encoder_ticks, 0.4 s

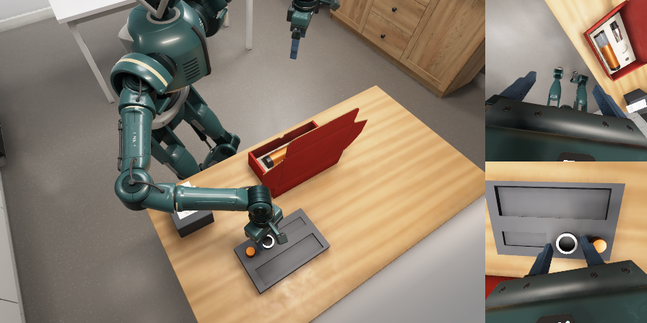R joints 72 66 -80 87 -106 75 -133, 512 -435 859, 19 -8 -98, -41 -91 0, 53. L joints 125 31 -98 92 -59 99 -118, 433 118 1145, 0 0 -100, 0 -100 0, 110. Torso joints 363. Base. Camera 547 -737 1730, -19 52 -83, 94 33 -1
2869,2803,1141,3043,846,2902,533,53,3474,2395,930,3094,1373,3175,701,110,363,0,0,2048

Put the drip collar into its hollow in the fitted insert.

2854,2799,1136,3036,839,2882,534,53,3474,2395,930,3094,1373,3175,701,110,363,0,0,2048
